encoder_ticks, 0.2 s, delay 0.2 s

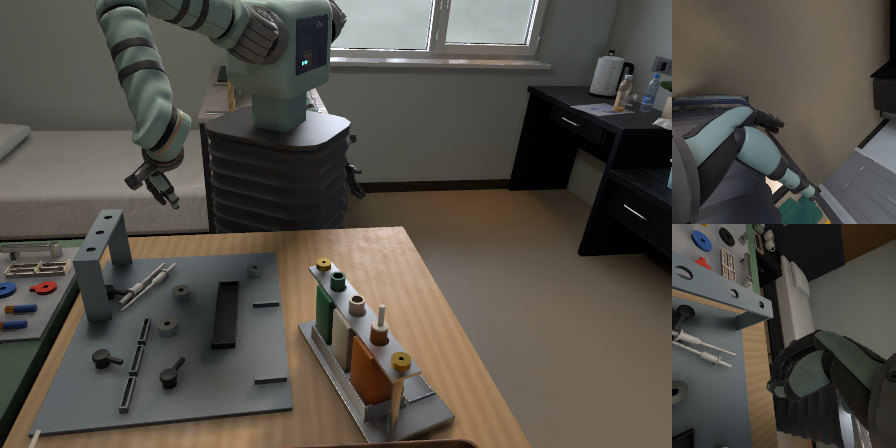R joints 62 126 -115 99 -86 101 -51, 51 -565 1066, 11 30 -95, -93 37 0, 20, tips 12 23 104, 20 56 105, 5 56 105. L joints -48 28 -19 104 97 -8 72, 145 240 811, 82 -57 -10, -7 -27 96, 81, tips 13 10 103, 18 -89 104, 3 -90 105. Torso joints 394. Base. Camera 641 -1196 1469, -33 82 -47, 92 40 4
2752,3481,742,3179,1070,3200,1464,20,12,23,104,20,56,105,5,56,105,1505,2361,1826,3227,3155,1956,2863,81,13,10,103,18,-89,104,3,-90,105,394,0,0,2048

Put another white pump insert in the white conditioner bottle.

2709,3398,673,3281,968,2943,1651,20,12,23,104,20,55,105,5,56,105,1505,2362,1826,3227,3154,1957,2864,81,13,10,103,18,-89,104,3,-90,105,394,0,0,2048
